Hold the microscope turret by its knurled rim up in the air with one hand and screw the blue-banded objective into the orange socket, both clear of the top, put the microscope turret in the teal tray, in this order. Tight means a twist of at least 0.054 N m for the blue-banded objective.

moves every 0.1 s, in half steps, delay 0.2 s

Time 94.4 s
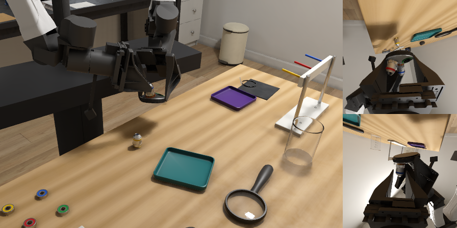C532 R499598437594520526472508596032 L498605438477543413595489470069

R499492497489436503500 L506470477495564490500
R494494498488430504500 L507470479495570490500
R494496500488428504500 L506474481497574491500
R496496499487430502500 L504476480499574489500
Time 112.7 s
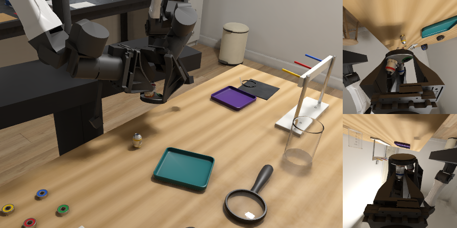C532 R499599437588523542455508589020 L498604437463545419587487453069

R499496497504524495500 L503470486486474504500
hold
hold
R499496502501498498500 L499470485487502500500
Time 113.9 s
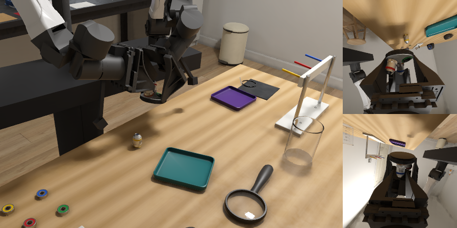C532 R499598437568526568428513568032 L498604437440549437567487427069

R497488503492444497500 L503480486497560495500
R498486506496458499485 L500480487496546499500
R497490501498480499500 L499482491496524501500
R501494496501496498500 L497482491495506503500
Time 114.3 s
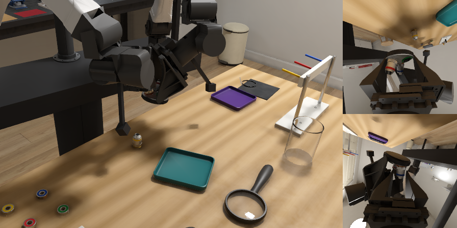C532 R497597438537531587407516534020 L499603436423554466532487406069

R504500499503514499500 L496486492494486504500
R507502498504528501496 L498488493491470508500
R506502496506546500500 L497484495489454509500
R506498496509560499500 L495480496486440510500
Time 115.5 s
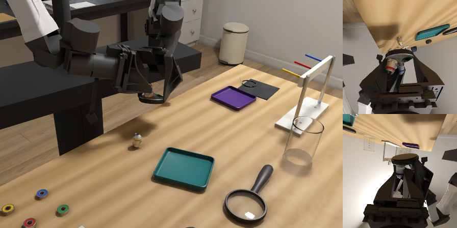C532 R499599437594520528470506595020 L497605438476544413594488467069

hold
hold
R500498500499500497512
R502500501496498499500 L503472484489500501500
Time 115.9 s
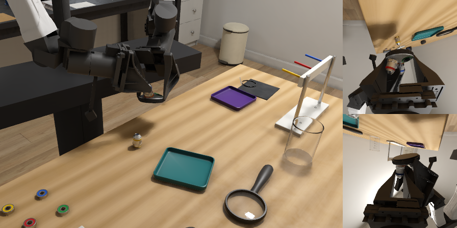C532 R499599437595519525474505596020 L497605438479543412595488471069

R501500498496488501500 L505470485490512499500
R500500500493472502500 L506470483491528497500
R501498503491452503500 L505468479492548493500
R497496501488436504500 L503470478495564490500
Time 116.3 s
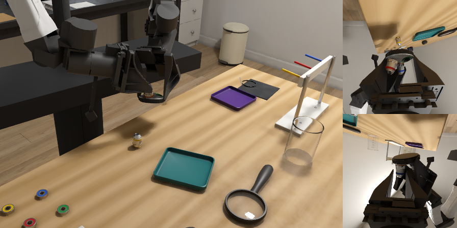C532 R499599437593520532466508594032 L498605438472544415592488464069

R496496501486430504500 L505472479497572491500
R494496500487428502500 L506476481499574491500
R496496499487428502500 L504478482499574491500
R498492499489432501500 L503478484497572491500
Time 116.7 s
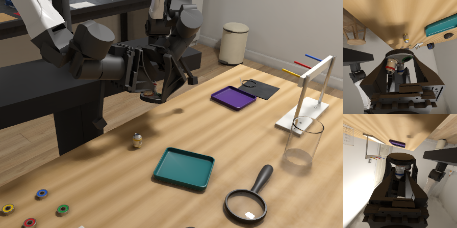C532 R498598438569527568428514568032 L498604437440549437566487426069

R497488501492446499500 L501478485496560494500
R495486503496460499485 L500478487497544497500
R497488501498478499500
R503492499501496498500 L499484491495504503500
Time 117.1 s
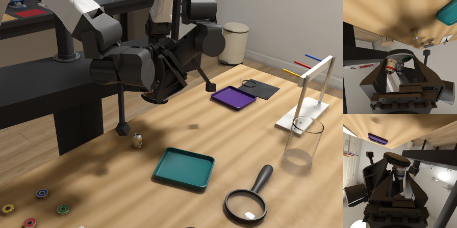C532 R497597438538533587407516534026 L499603436423555467530486406069

R502496494503514499500 L498488493494486506500
R502496494505528497500 L497490495491472508500
R501494496507546498496 L494488498490454509500
R501490498511560499500 L498484499488438511500
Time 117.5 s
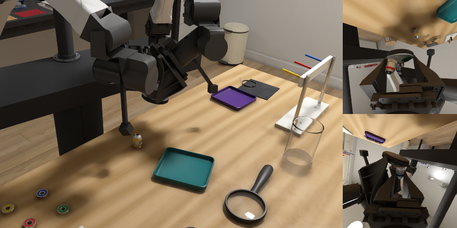C532 R498598437543532585410516539020 L499603435424553462536485408069

R499490496513568498500 L500486500488430511500
R499494497516570497500 L500488500488428511500
R499500502516572497500 L500492500488426511500
R501502503514570496500 L503490499489428509500
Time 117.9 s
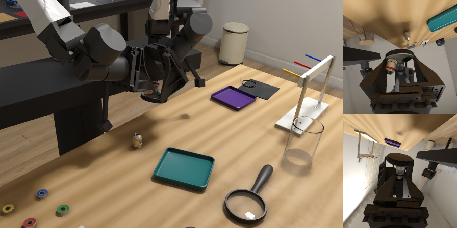C532 R499598436575526561435513575020 L498603436445546430573485433069

R503502503513558494500 L508484496487438506500
R504502501508542494512 L509480492488454504500
R504500501504524495500 L506478489489472503500
hold
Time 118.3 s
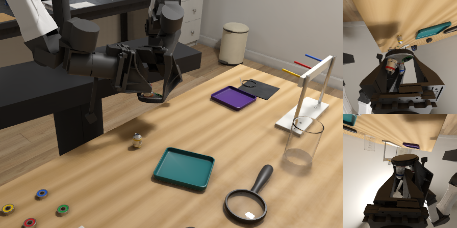C532 R499599437594520528471506595031 L497604437475543413594488468069

hold
R497502501500496500500 L501468485485504499500
R497502503497486501500 L501468484488514498500
R498502506495470503500 L499468483491530495500
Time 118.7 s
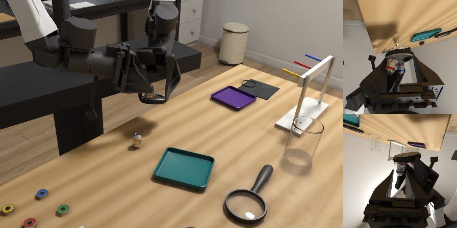C532 R499599436595519524474506596032 L498605438480543412595489472069

R499498502491452503500 L504466480492550493500
R499494497488438504500 L505468479494564492500
R496494499486430504500 L505472479497572491500
R494496498487428502500 L504476480497574489500
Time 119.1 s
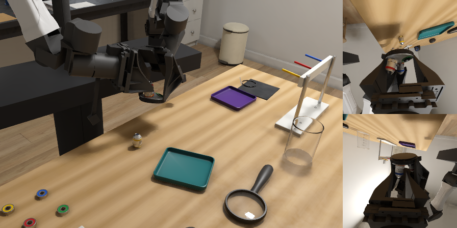C532 R499598437584523550447511584032 L498604437456546423583488445069

R494496500487428502500 L504476482497574491500
R496492501489432501500 L504478482497570491500
R497488501492446499500 L501478484497560495500
R497486503494460498485 L500480487497544497500
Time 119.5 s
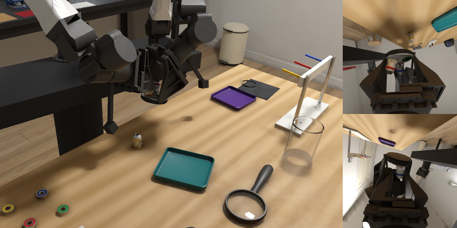C532 R498598437550531581414516548032 L499603436428553454546486412069

R497488503498478499500 L499482491496524501500
R501492496501496498500 L498484493495506503500
R502496494503514499500 L497488495494486504500
R501496496504528499496 L497490495493470508500
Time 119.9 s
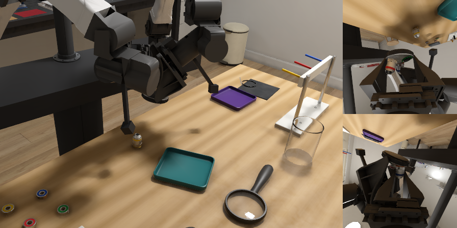C532 R497596438535533588407517531020 L499602435422555469527486405069

R501494496509546499500 L499488497490452509500
R499492497513560500500 L496486499488440511500
R498490499513568498500 L498486499486430510500
R499492497516570497500 L500486500488426511500
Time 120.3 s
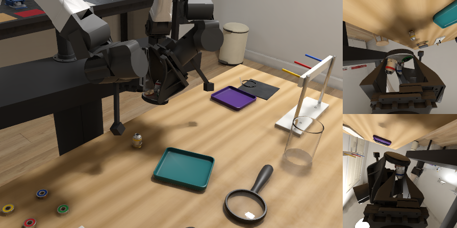C532 R498598437558529576419515557020 L498603435432550447554485417069

R502498501516570497500 L504488499488426511500
R504504501515568494500 L504488499487428508500
R505504504511558493500 L505484497487440508500
R503504503508544494512 L506480494487454506500
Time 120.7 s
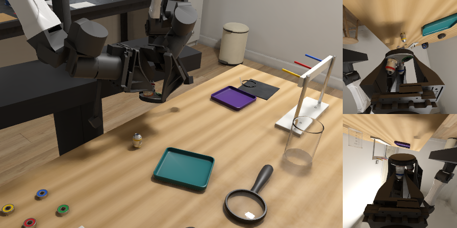C532 R499598437588522542455509589020 L497604437462544418587487452069

R502500501503524497500 L504474489488474504500
R499498502501510498500 L504472487487488500500
R499496502
R499496502499498497500 L499468483488502498500
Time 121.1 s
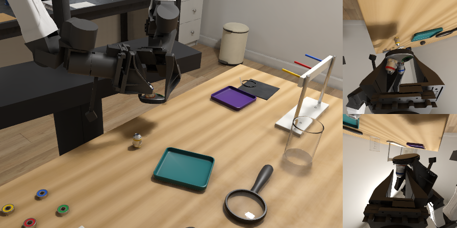C532 R500599437595520524474506596032 L498605438480543412595489472069

R499496504498486499500 L497466482488514498500
R498496506496470501500 L497466482489530496500
R497496501491450503500 L501466479492550493500
R499494497487436502500 L505470479495564490500
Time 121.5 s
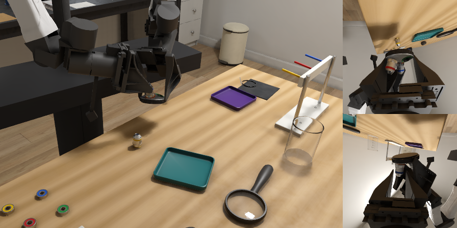C532 R499599438592520533466507594032 L498605438472544415593489464069

R497496497486430504500 L507472479497572491500
R496496499486428504500 L506476481497574491500
R496496501487428502500 L504476480497576491500
R497492501489432501500 L504478482499572491500
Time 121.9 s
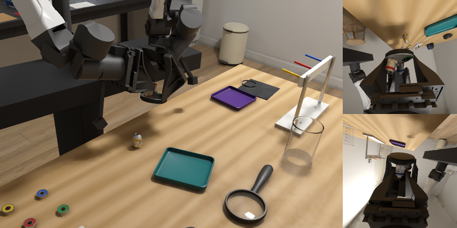C532 R499598437568527568428514568032 L499604437440549437567487427069

R497488501492446499500 L501478484498560493500
R497486503494460498485 L499480489497544497500
R497488501498478499500 L499480491496524501500
R502492494501496498500 L498484493494506504500
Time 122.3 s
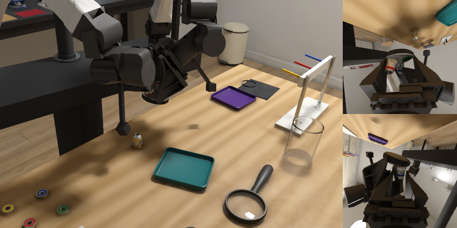C532 R498597439537533587407517534032 L499603436423555467531486406069

R501496496503514499500 L496486492494486506500
R499498496505530497500 L496488494491470508500
R499496496509546499496 L497486497489452509500
R499492497511558499500 L498484499488438511500
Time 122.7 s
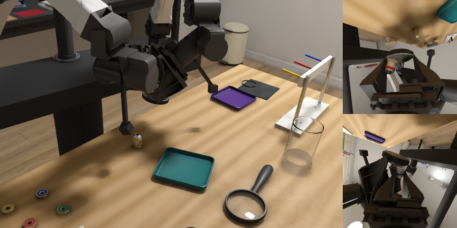C532 R498597437543532584410517540020 L499603435425554462536485408069

R499490497513566498500 L500484500488432511500
R497494497515572499500 L500486500488428511500
R500500500516572497500 L502490501488426511500
R504504501514570496500 L503488499488428511500
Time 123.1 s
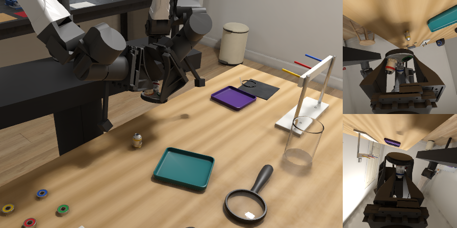C532 R499597437575526560435513575020 L498603436445546430573485433069

R506504502510558495500 L506484496487440508500
R504504501506544494500 L505480491486454504500
R502502501504524495500 L504476489489474503500
hold
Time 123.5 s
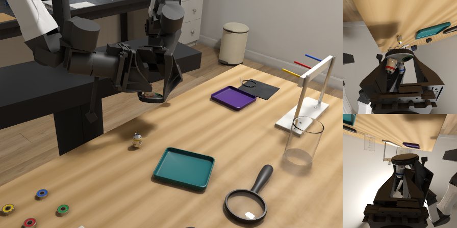C532 R499599437594520527471506595020 L497604437475542413594488467069

hold
L504474489489496501500
hold
hold
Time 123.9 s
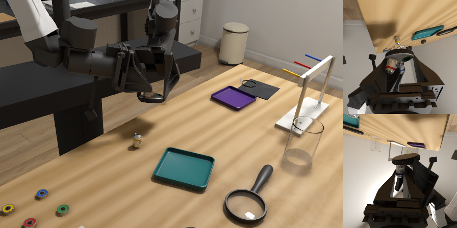C532 R499599437595519524475505597020 L497604438478542412595488471069

R500500500498500499512
R502502501498498499500 L504474487489500501500
R501502503496486499500 L504476487492512499500
R501500504494468500500 L503476484493528496500
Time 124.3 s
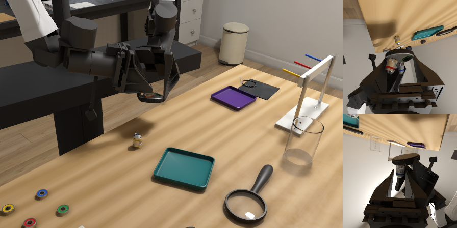C532 R499599437595519524475505597032 L497604438479542412595488471069

R500496500491450501500 L504474480494548492500
R496496499487436502500 L505472479497564491500
R494496498486430504500 L506472481497572491500
R494496500486426504500 L504474482497576491500
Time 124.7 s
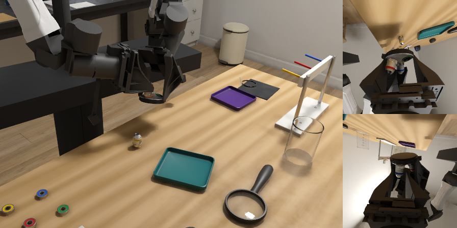C532 R499599437584522550447511584032 L498604437456546423583487445069

R496494499487428502500 L504478482497576491500
R496492501488432498500 L504478482499574491500
R497488503492444497500 L503478484497560495500
R497486503494458498485 L500478487497546497500
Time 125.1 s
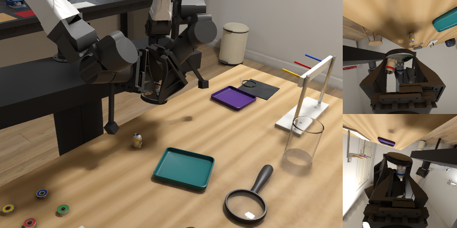C532 R498599437550530581413516548032 L499604436428553455545486412069

R498488499498478499500 L499482491496524501500
R501492496500496500500 L501484492495504503500
R505496497503514499500 L496488494494486504500
R504500493504530499500 L497488495493470508500
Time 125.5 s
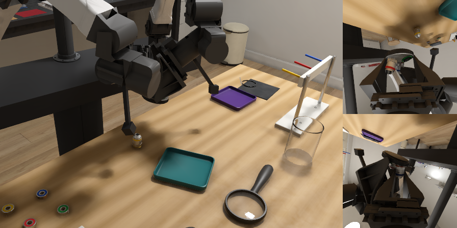C532 R497597438534533588406517530020 L499602435422555471526486404069

R503498497507546498496 L499486497490452509500
R501496498511560499500 L494484498488438511500
R501494498513570498500 L498484499486428510500
R500496500513574498500 L498484499486426510500
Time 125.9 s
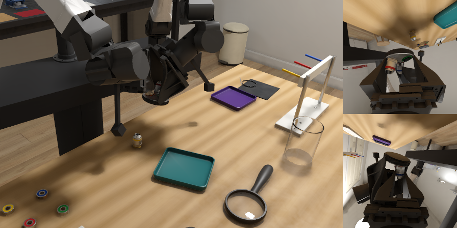C532 R498598437558529576419515556020 L499603435432551447554485417069

R502500501516574497500 L498484499486426510500
R502502501515572494500 L499482497484428509500
R502504501513560494500 L502480494484438509500
R500502500508544494512 L503476491485454508500
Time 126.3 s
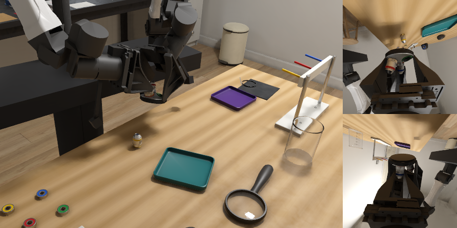C532 R499599437588522541456509589020 L497604437463545418587487453069

R501498498504524495500 L502472488486474504500
L503470486
hold
R499496502500498500500 L501468484487502500500
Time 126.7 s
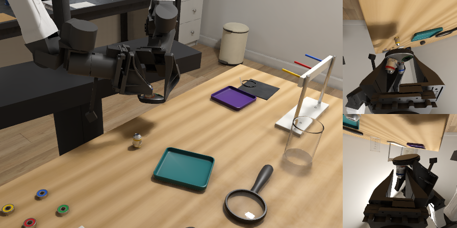C532 R499600437595519523475506597032 L498605438480543412596489473069

R499496502498486499500 L501468484488514498500
R499496504496470501500 L501468484491530495500
R500494500491450501500 L504468480494550494500
R499494497486436504500 L506470477495566490500
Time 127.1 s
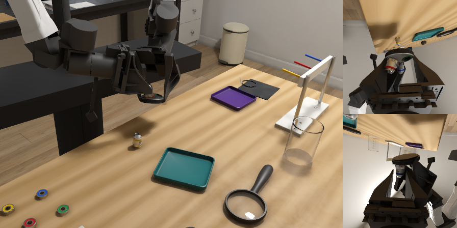C532 R499599437593520532466507594032 L498605438473544414593489465069

R496494499484428503500 L505474479495574490500
R494494500486424504500 L504476480497576491500
R496496501487426502500 L504478482499576491500
R497492501487430500500 L504478482499574491500
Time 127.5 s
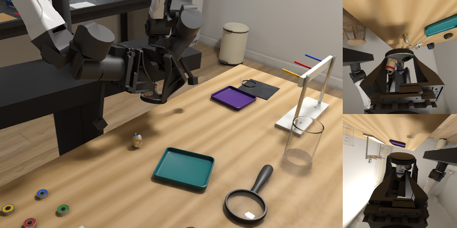C532 R499598437568527568428514568032 L498604437440549437566487426069

R497488503492444497500 L503478486498562493500
R496484505496458499485 L499478489497546497500
R499488504498478499500 L497480491496524501500
R503492497499496497500 L497484491494506504500
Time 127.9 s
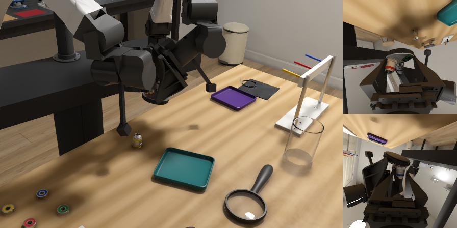C532 R498598438536532588407516532021 L499603436423555468529486405069

R504498495503514499500 L500488494494486506500
R503500497505530497496 L496490494493470508500
R503498499507548498500 L494486498490452509500
R501494498511560499500 L497484497488438511500
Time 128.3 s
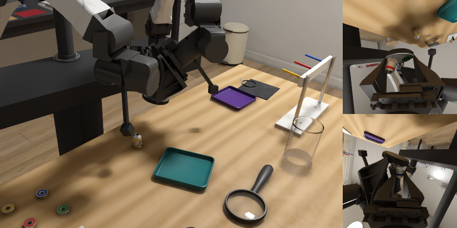C532 R498598437542532585409516539020 L499603435424554463535486407069

R501492496513570498500 L497484497486428510500
R500496500513572498500 L496486499486426510500
R501500504514572496500 L498486499486426510500
R503500503515570494500 L503482499486428510500
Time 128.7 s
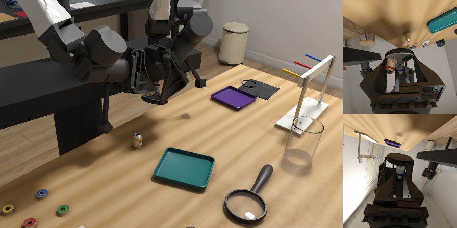C532 R499598437576526560436512576020 L498603436446547431573485433069

R503500503513560492500 L504480495485438508500
R502500501509544492500 L503476492485452506500
R500496500504524495500 L502474488486474504500
L503470486487488502500
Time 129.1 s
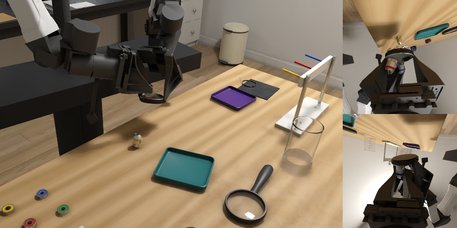C532 R499600437594520527471505596020 L497605438476543413594488468069

L503470486
hold
R500496500499500497512
R502496501
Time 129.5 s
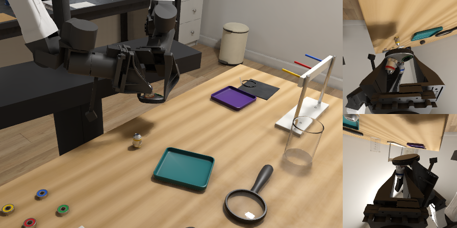C532 R499600437595520523475505597020 L497605438480542412595488473069

R502496501 L503470486489500501500
R502498501496488499500 L503470484490512499500
R499498502494470500500 L503472484492528497500
R499496504491450501500 L504470480494548494500
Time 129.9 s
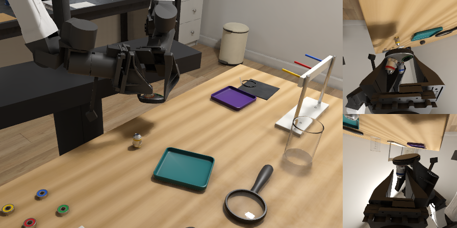C532 R499600437595519525473506596032 L497605438478543413595489470069

R496496499489436503500 L505470479495564490500
R497496497487430502500 L505472479497572491500
R495496496485428501500 L504474480497574491500
R496494499485428501500 L504478482499576491500
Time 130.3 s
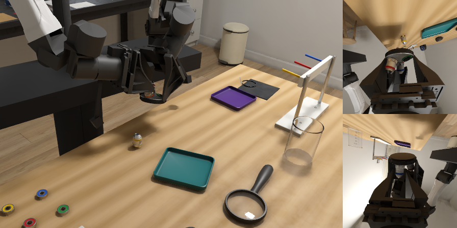C532 R499599438577524559438512577032 L498604437448548429576487436069

R496492499487432500500 L504478482499574491500
R497488503492444499500 L503478486497560495500
R494488504494458498483 L499478489497544497500
R497488501 L498482493496524501500
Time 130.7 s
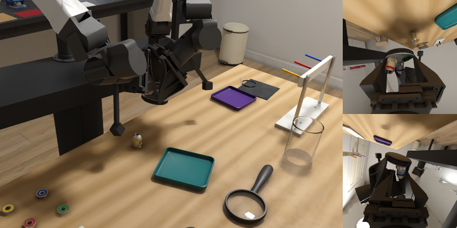C532 R498598438544531584410517540032 L499603436425554462537486408069

L501484492495506503500
R504496495503510499500 L496486492494492504500
R504496495504520499500 L498488493494480506500
R503496499504530499494 L499488496491468508500
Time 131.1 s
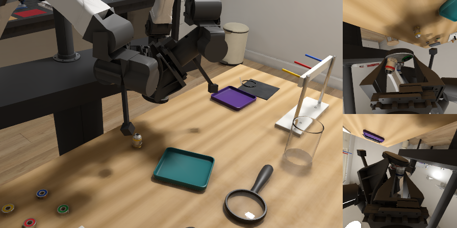C532 R498598438538532587408517534020 L499603436423555468529486405069

R501492498506538500500 L495484496489460509500
R500492500508544501500 L497482497489454509500
R500492500509546499500 L501486498489452507500
R498496499509548499500 L501488498489452507500
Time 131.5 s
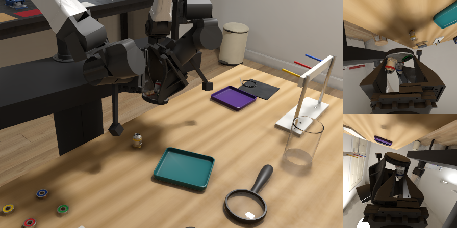C532 R498598437558529576418515556020 L498603436431550447553485417069

R497498501511546499500 L501488498489452507500
R500498500511548497500 L503488497490452505500
R502500501509548497500 L504486495490450505500
R504500499510548495500 L505484491488450504500
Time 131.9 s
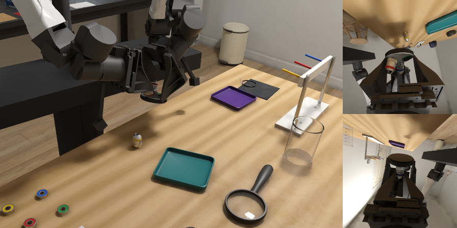C532 R499599437580525555441511580020 L497603437449545427578487438069

R504500499510546495500 L507480492486450504500
R504500499508540494500 L508478490487458502500
R503498497506532496500 L509474486487468502500
R504494495503520497500 L508472482487480502500
